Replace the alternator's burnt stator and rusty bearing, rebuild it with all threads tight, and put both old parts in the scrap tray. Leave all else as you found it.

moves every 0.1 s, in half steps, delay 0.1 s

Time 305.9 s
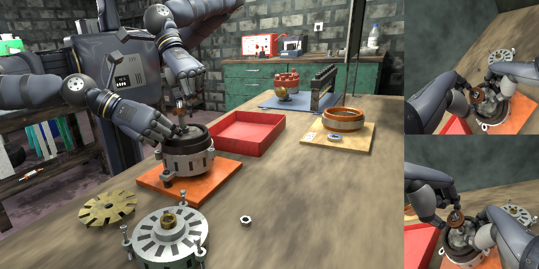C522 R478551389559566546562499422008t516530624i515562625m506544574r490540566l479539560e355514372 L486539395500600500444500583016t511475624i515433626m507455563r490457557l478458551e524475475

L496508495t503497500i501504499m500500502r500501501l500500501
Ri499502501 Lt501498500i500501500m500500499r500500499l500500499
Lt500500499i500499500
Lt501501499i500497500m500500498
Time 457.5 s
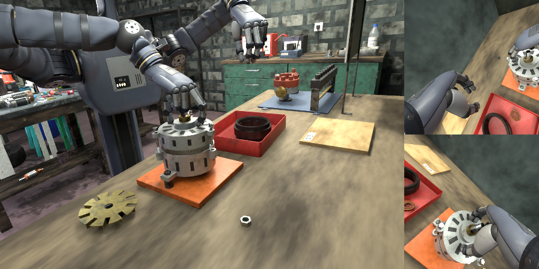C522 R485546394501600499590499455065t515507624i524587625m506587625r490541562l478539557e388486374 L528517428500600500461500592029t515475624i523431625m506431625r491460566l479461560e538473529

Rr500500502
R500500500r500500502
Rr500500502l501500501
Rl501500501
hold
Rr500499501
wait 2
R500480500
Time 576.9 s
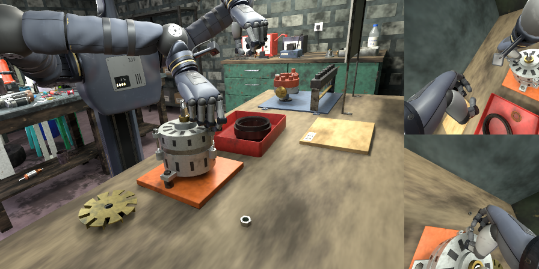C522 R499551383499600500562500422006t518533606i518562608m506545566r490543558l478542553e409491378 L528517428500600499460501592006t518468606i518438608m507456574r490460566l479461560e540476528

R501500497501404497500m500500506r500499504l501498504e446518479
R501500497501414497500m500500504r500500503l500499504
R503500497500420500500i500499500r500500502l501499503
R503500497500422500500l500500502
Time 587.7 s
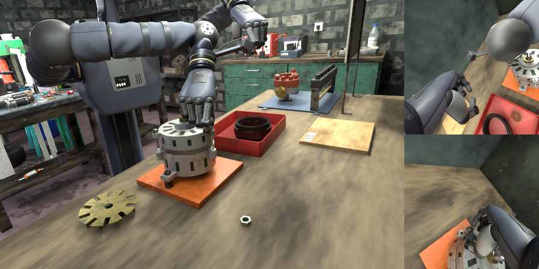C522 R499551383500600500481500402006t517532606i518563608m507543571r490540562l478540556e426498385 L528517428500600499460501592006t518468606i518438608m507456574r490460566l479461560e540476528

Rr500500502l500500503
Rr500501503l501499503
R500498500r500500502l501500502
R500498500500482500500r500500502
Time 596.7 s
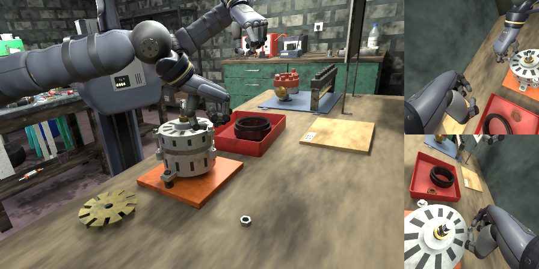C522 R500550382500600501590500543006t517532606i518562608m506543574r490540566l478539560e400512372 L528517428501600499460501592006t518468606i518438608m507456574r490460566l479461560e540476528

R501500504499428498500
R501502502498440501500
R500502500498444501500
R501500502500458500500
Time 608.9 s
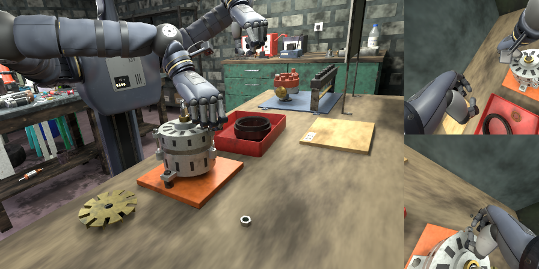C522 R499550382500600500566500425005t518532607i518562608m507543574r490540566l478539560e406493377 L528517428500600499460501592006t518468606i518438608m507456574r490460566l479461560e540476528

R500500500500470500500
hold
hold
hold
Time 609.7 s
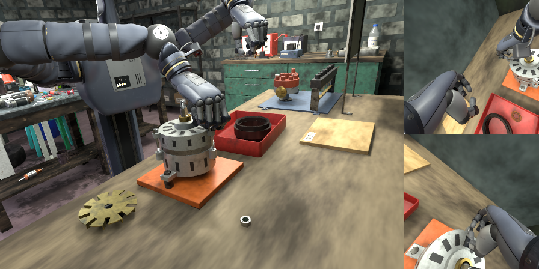C522 R499551382500600500579500439000t518535607i519558609m507543574r490540566l478539560e402495374 L528517428500600499460501592006t518468606i518438608m507456574r490460566l479461560e540476528

Rt501508494i502490493m500500499r500500498l500500499
Rt502518487i504481486m500500497r500500497l501500497
Rt503524483i505477482r500500497
Rm500500497r500500497l501501497
Rt504524483i506476482m500500497r500500497
Ri506475481m500500497r500500497l500500498
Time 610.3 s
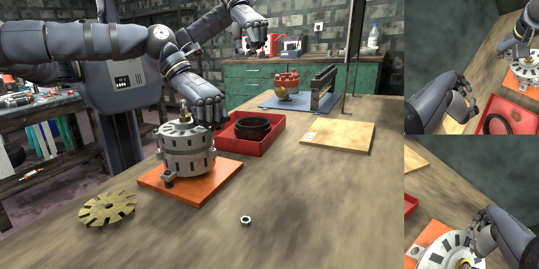C522 R499551382500600500579500438000t517537606i518557608m507543571r490540563l479539557e402495374 L528517428500600499460501592006t518468606i518438608m507456574r490460566l479461560e540476528

Rt504524482m500500497r500500497l500500498
hold
Rm500500497r500501497l500501498
R498502501500514500500e510492505
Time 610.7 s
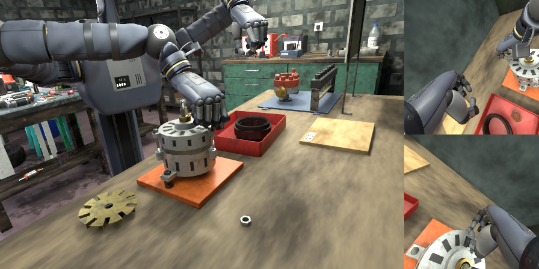C522 R499550382500600500579500438000t517537606i518557609m507543567r490540559l479540554e402495374 L528518428500600499460501592006t518468606i518438608m507456574r490460566l479461560e540476528

R497502499500542500500m500500497l500501498
R496502499500562500500m500501498r499501499
R496502499500568500500e551484524
R494502500500554500500
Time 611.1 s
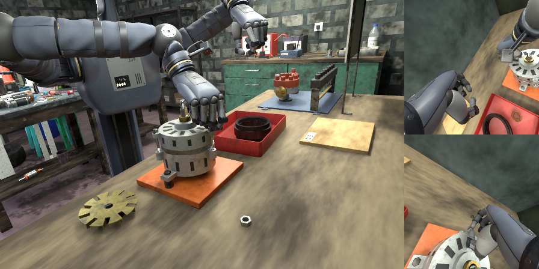C522 R499550382501600500559500420000t516537606i519557609m507544564r490541557l478541552e407493377 L528518428500600499460501592006t518468606i518438608m507456574r490460566l479461560e540476528

R494502500500528500500m500501499r500502499l500501499
R496502499
hold
hold
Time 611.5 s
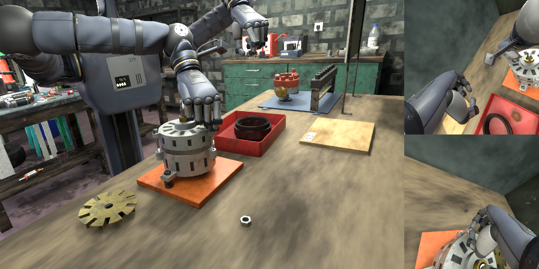C522 R499550382501600500538499407000t516537606i519557609m507545563r490543556l478542551e413492379 L528518428500600499460501592006t518468606i518438608m507456574r490460566l479461560e540476528

R496502501501530502500
R494502502501558502500
R494502502501570502500e553500530
R495502504500566500500
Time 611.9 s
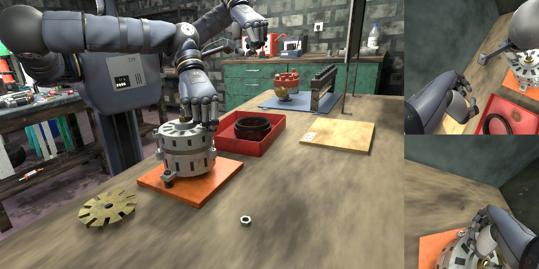C522 R499550383500600500518500402000t515537606i519557609m507545562r490543556l478542551e418492382 L528518428500600499460501592006t518468606i518438608m507456574r490460566l479461560e540476528

R497502503500542500500
hold
hold
hold
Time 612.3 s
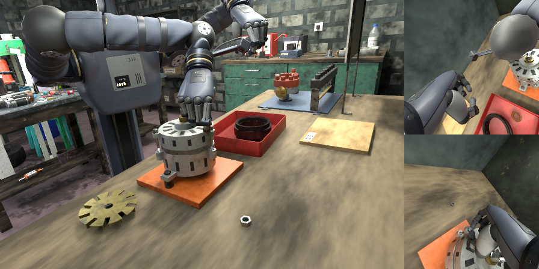C522 R498550383500600500486500401000t515537606i518557609m507545562r490543556l478542551e425492386 L528518428500600499460501592006t518468606i518438608m507456574r490460566l479461560e540476528

Rt505519487i505481486
Rt501507496i501493496
Rt499499500i500501500
Rt499498500i500503500
Rt499496500i499504500
Rt499495500i499505500
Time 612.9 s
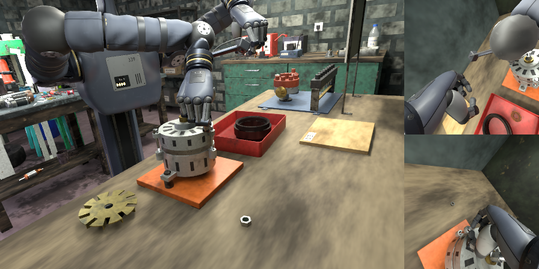C522 R498551383500600500486500401000t516536606i518558608m507545562r490543556l478542551e425492386 L528517428500600499460501592006t518468606i518438608m507456574r490460566l479461560e540476528

Rt501496500m500499505r500498503l500498503
Rm500498507r500499503l501497505
Rt502500500m500499508r500498506l501498506
Rm500500506r500499504
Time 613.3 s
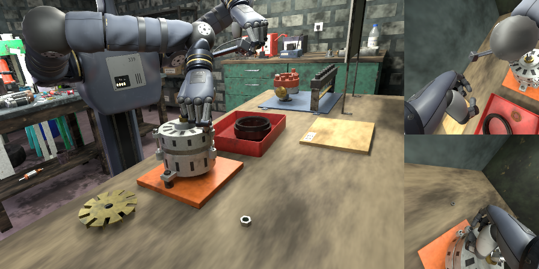C522 R498551383500600500487500401007t516531606i518562608m507544567r490542558l478540553e425492386 L528517428500600499460501592006t518468606i518438608m507456574r490460566l479461560e540476528

Rm499500504l500500504
Rr500500502l500500502
Rm500500502r500500502
Ri500499499r500500502l501500501
R502498499r500500502
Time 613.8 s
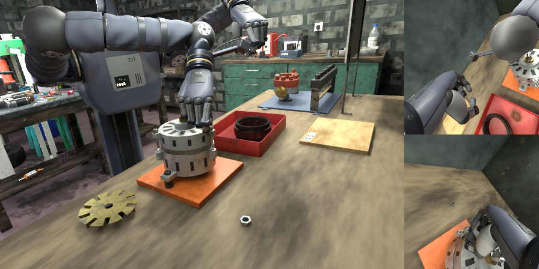C522 R498551383500600500487500401006t517532606i518563608m506543574r490541564l478539559e425492386 L528517428500600499460501592006t518468606i518438608m507456574r490460566l479461560e540476528

R504498499500494500500
R504498499500462500500
R501500497500428500500r500499501e442492468
R499500496500410500500
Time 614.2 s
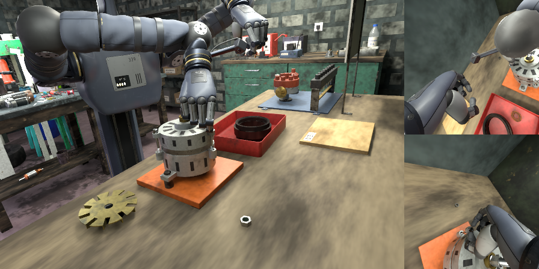C522 R499550383500600500506500400006t517532606i518562608m507543574r490541565l479539560e423492385 L528518428500600499460501592006t518468606i518438608m507456574r490460566l479461560e540476528

R499500496500408500500e424506461
R499500498502408499500
R502502499502414499500e432520469
R502502499499446498500
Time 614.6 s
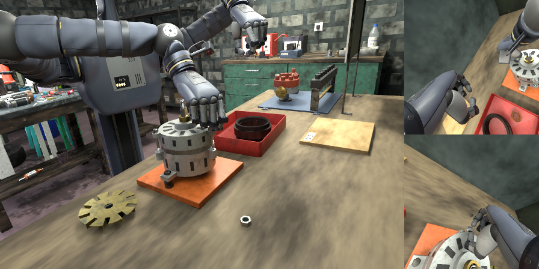C522 R499551382499600500568501427006t517532606i518562608m507543574r490540566l479539560e407493377 L528517428500600499460501592006t518468606i518438608m507456574r490460566l479461560e540476528

R500500500
hold
hold
hold
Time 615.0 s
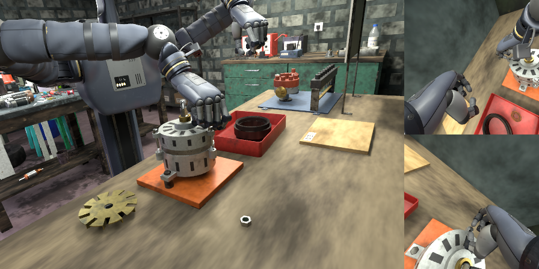C522 R499551382500600499579500439006t517532606i518562608m507543574r490540566l479539560e402495374 L528517428500600499460501592006t518468606i518438608m507456574r490460566l479461560e540476528

R500500500502494499500
R500500500500464500500
R500500500500432500500e469508490
R499500498500418500500
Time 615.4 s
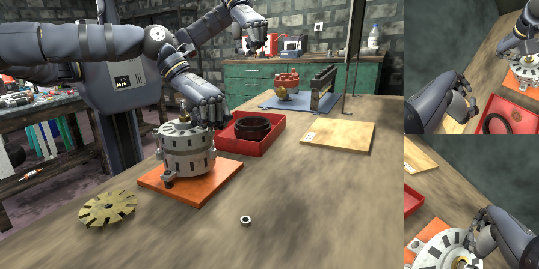C522 R499551383500600500589500454006t517532606i518562608m507543574r490540566l479539560e400496374 L528518428500600499460501592006t518468606i518438608m507456574r490460566l479461560e540476528

R501496497500418500500
R504500499500420500500
R504500499499420498500e514536497
R502500499500420500500
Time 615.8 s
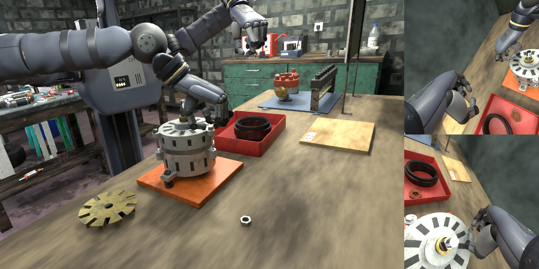C522 R500551382500600500599500514006t517532606i518562608m507543574r490540566l479539560e397502372 L528517428501600499460501592006t518468606i518438608m507456574r490460566l479461560e540476528

R501498502500418500500
R501502502500408500500
R503502501500402500500e587520530
R503502503499416498500
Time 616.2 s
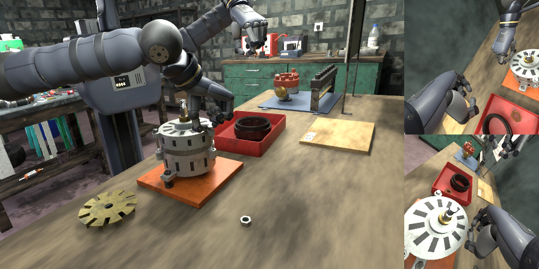C522 R500551382500600500570500571006t517532606i518562608m507543574r490540566l479539560e406510374 L528517428501600499460501592006t518468606i518438608m507456574r490460566l479461560e540476528

R501500504499436498500
R498500501498446501500
R500500500498452501500
R501500502498470501500
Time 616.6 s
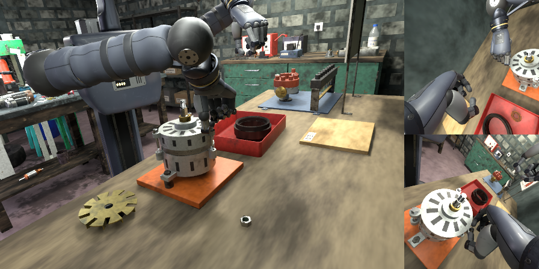C522 R500551383501600501528499596006t517532606i518562608m507543574r490540566l479539560e422511381 L528517428501600499460501592006t518468606i518438608m507456574r490460566l479461560e540475528

hold
hold
hold
hold
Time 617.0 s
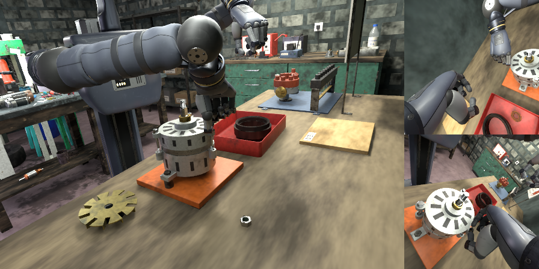C522 R500551383500600500520500598006t517532606i518562608m507543574r490540566l479539560e427511384 L528517428500600499460501592006t518468606i518438608m507456574r490460566l479461560e540475528

Rt500505500i500495500
hold
Ri501495500
Rt500497500
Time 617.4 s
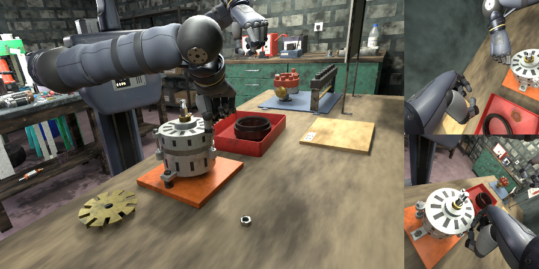C522 R500551383500600500520500598001t517535607i518558608m507543574r490540566l479539560e426511384 L528518428500600499460501592006t518468606i518438608m507456574r490460566l479461560e540475528

Rt501509494i502489493m500500498r500501498l500500499
Rt503520487i504481486m500500497r500500497l500500497
Rt503523485i505479484m500500497r500500497
Rt503520487i505481486m500500497r500500497l501500497
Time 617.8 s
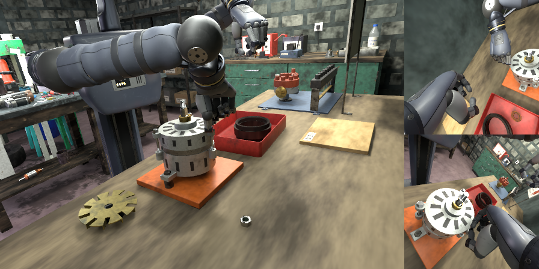C522 R500551383500600500520500598000t518536606i518557608m507543572r490540564l479539558e426511384 L528518428500600499460501592006t518468606i518438608m507456574r490460566l479461560e540475528

Rt503522485i505479484m500500497r500500497
Rt504524482i506477480m500500497r500500497l501501498
Rt504525481i506476479m500500497r500500497l500500498
R499502498500506500500m500500497l500500498
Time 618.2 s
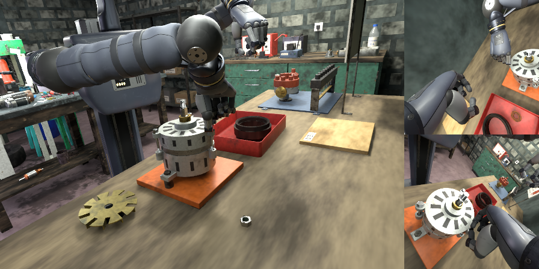C522 R500551383500600500520500598000t517536606i518557608m507543568r490540560l479540555e426511384 L528517428500600499460501592006t518468606i518438608m507456574r490460566l479461560e540475528

R501502497500532500500m500500497r500501497l500500498e464502477
R501502497500556500500m500500497l500501498
R501502496502568499500
R501502496502564499500e431496468
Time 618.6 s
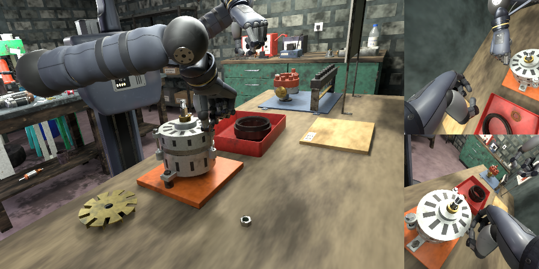C522 R500551383500600500547500588000t516537606i519557608m507544564r490541557l479540552e419511379 L528517428500600499460501592006t518468606i518438608m507456574r490460566l479461560e540476528

R501502496500538500500m500501499r499501499l500501499
R501502496500514500500
hold
Rm500501499r500502499
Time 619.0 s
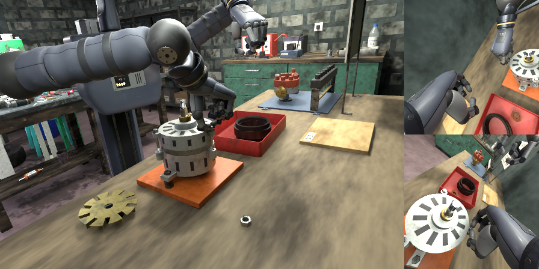C522 R500551383500600500566500575000t515537606i519557608m507544563r490542556l478541551e410510375 L528517428501600499460501592006t518468606i518438608m507456574r490460566l479461560e540476528

R502502495499504498500
R501502496500518500500
R501502496500530500500
R500502494500534500500
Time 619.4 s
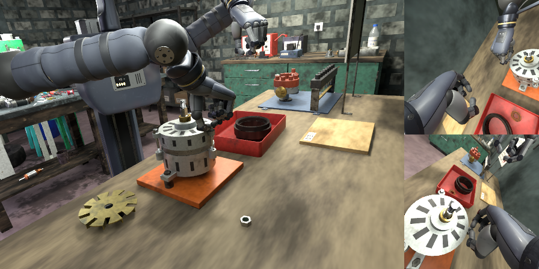C522 R500551383500600500572500569000t516537606i519557608m507545562r490543556l478542551e409510375 L528517428500600499460501592006t518468606i518438608m507456574r490460566l479461560e540476528

R500502494500536500500
R500502494500538500500
R500502494500536500500e475480494
R499502492500536500500
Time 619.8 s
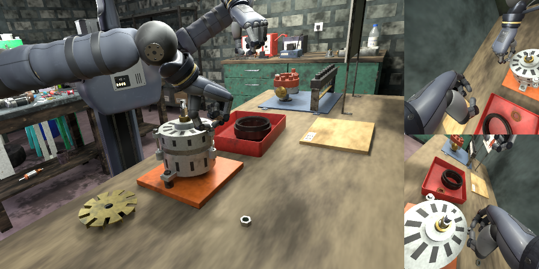C522 R500551382500600500587500548000t515537606i519557608m507545562r490543556l478542551e403509373 L528517428500600499460501592006t518468606i518438608m507456574r490460566l479461560e540476528

R498502494500532500500
R498502494502520499500
hold
hold
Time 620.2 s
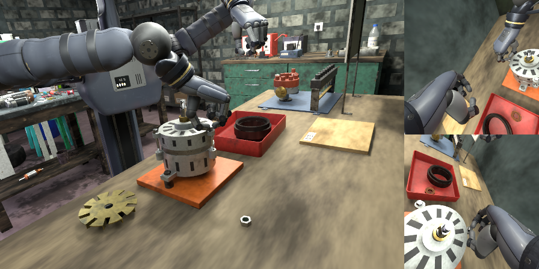C522 R500551382500600501595499532000t516537606i519557608m507545562r490543556l478542551e399505372 L528517428500600499460501592006t518468606i518438608m507456574r490460566l479461560e540476528

Rt505519487i504482487
Rt501506497i501494497
Rt500499500i500501500
Rt500497500i500502500
Rt500496500i500504500
Rt500495500i500504500
hold
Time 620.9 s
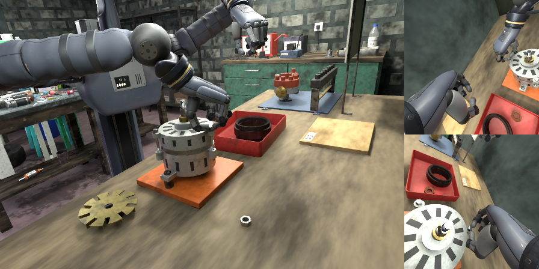C522 R500551381500600501595500532003t516534606i519559607m507545562r490543556l478542551e399505372 L528518428500600499460501592006t518468606i518438608m507456574r490460566l479461560e540476528

Rm500499505r500499502l500499501
Rt501500500i499501500m500499506r500498506l501498505
Rm500500506r500498504l500499504
Rm500500506r500497504l500499503
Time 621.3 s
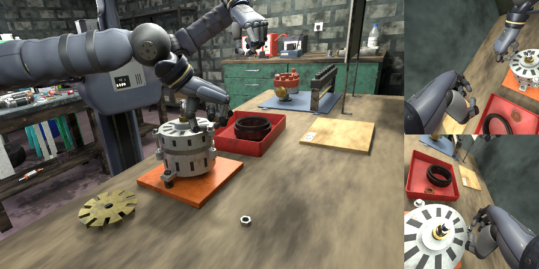C522 R500551381500600501595500532007t516531606i518562607m507544566r490542558l478540553e399505372 L528517428500600499460501592006t518468606i518438608m507456574r490460566l479461560e540476528

Rt501500500m500499505r500499505l500500502
Rm499500502
Rm499500502r500501504l501500504
R499498504t501503499i501497499m500500501r500500501l501500502
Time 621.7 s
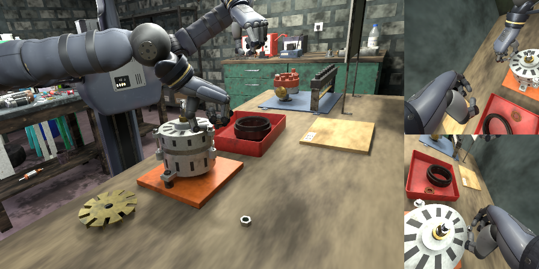C522 R500551381500600501595499532006t517532606i518563608m506544572r490540564l478540557e399505372 L528517428500600499460501592006t518468606i518438608m507456574r490460566l479461560e540476528

R498498507498492501500t500501500i500499500m500500502r500500501l501499502
R498498505498458501500t501504498i501496498m500500499r500500499l500500499
R501500502500424500500t500499501i500501501m500500501r500500501l500500501
R503502501500410500500e574522522
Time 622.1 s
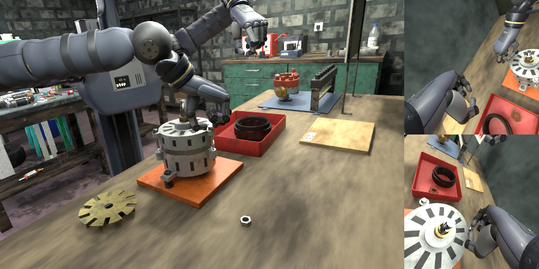C522 R500550382500600500590500544004t518534605i518561607m506544573r490540566l479539559e401507372 L528517428501600499460501592006t518468606i518438608m507456574r490460566l479461560e540476528

R503502501500408500500
R503500503500408500500
R502502506500416500500r500500499
R499500504500450500500
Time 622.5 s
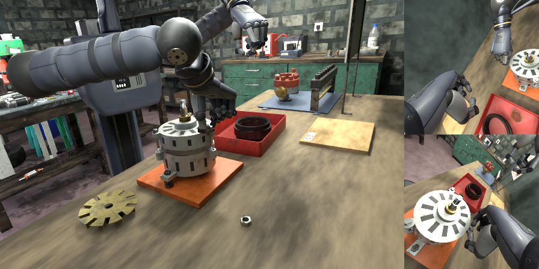C522 R500551382500600501542499591005t518533606i518562608m506544574r490540567l479539560e419511379 L528518428500600500460501592006t518468606i518438608m507456574r490460566l479461560e540476528

R498500501498482501500
hold
hold
R500500500500502500500
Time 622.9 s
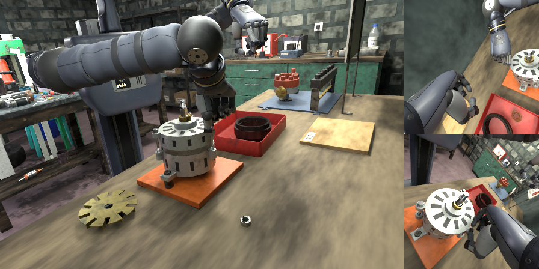C522 R500551383500600500520500598006t518532606i518562608m506544574r490540566l479539560e427511384 L528517428500600499460501592006t518468606i518438608m507456574r490460566l479461560e540476528

Rt500501500i500499500
Rt500505500i500495500
hold
Ri501495500
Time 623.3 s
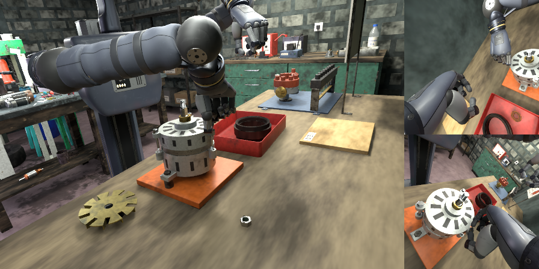C522 R500551383500600500520499598003t518534607i518560608m506544574r490540566l479539560e426511384 L528518428500600499460501592006t518468606i518438608m507456574r490460566l479461560e540476528

R500500500t500498499i500499499
Rt501510493i502488492m500500498r500500498l500500498
Rt503521485i505479484m500500497r500500497
Rt504526481i506476480m500500497r500500497l501500497
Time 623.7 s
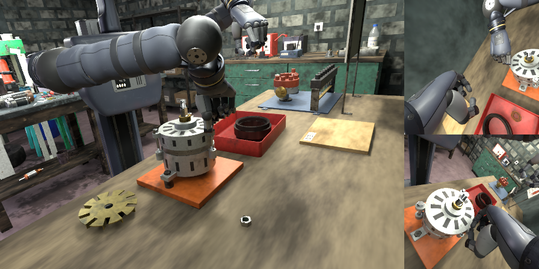C522 R500551383500600500520500598000t518536606i518557608m506544574r490540565l479539559e426511384 L528518428500600499460501592006t518468606i518438608m507456574r490460566l479461560e540476528

Rt503522485i505478484m500500497r500500497
Rt503520486i505479485m500500497r500500497l501501498
Rt503523484i505477482m500500497r500500497l500500498
Rt504525481i506475479m500500497r500500497l500500498
